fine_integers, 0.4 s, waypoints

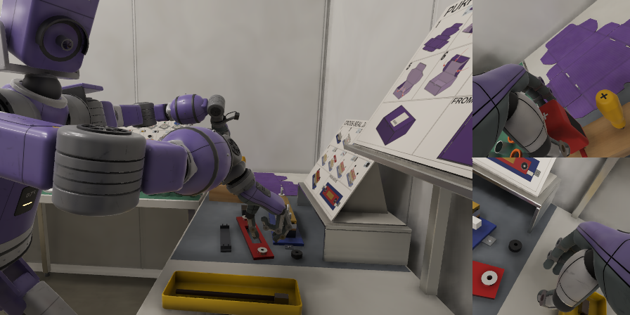R 585 41 102, 0 16 -99, 100 1 0, 31, tips 14 24 124, 23 69 125, 6 69 125, -10 40 66. L 425 615 209, 1 0 -100, -8 -100 0, 57, tips 15 -11 125, 24 -83 126, 6 -83 126, -10 -40 66. Base. Camera 549 -587 382, -6 99 -16, 100 6 2
58521,4113,10219,-21258,-21441,-1768,3060,1436,2369,12383,2346,6909,12548,594,6949,12497,-985,4040,6574,42521,61530,20913,31382,-1223,81,5742,1513,-1060,12450,2377,-8297,12571,607,-8306,12563,-1005,-4027,6593,0,0,0

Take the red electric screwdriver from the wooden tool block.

58528,4110,10216,-21259,-21439,-1765,3080,1453,2374,12384,2367,6958,12542,571,6964,12478,-986,4048,6593,42479,61542,20562,31380,-1221,103,4442,1513,-2060,12450,2377,-7497,12571,607,-7406,12563,-1004,-4026,6603,6,7,0
